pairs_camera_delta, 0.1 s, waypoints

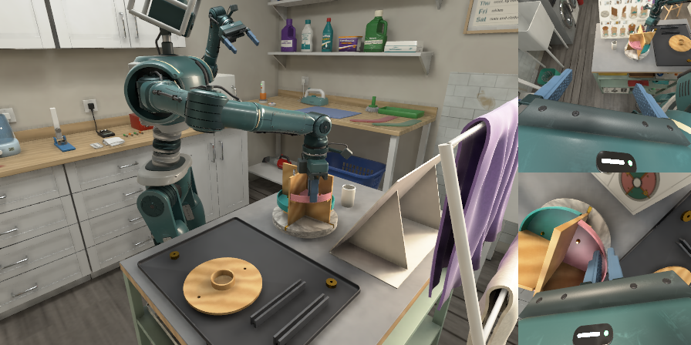R 153 69 886, 1 93 36, 7 36 -93, 12. L -57 -536 1312, 60 76 -23, -76 47 -45, 110. Base. Camera 532, -1 -93 -37

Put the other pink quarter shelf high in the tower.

R: position x=+0 y=+0 z=+0 grip=+10 | L: position x=+0 y=+0 z=+0 | base forward=+0 left=+0 turn_left=+0.0
